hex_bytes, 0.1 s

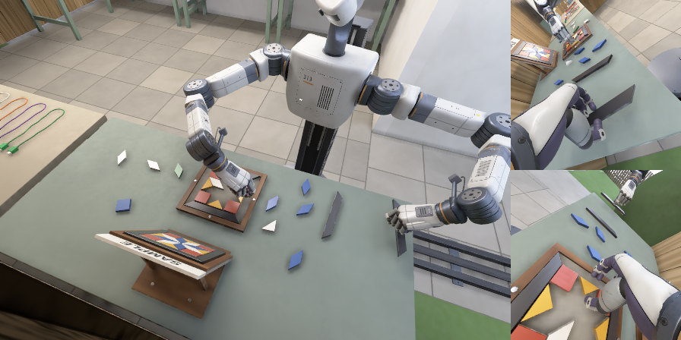R -35 738 501, 1 100 0, 94 -1 -34, 41, tips 15 19 124, 24 74 125, 7 74 125, -10 40 65, -22 40 59. L 473 738 373, 0 100 0, 97 0 -25, 10, tips 17 -29 107, 18 -63 109, 6 -43 67, -10 -41 59, -21 -40 54. Base. Camera 786, 2 78 63, 100 -3 0

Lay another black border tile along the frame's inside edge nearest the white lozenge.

80A8037F5800800800971800800800800800800800800800800800800800800800800800800800800800FFF8008008008008008008008007F08008008007FF7FE7F3800800800
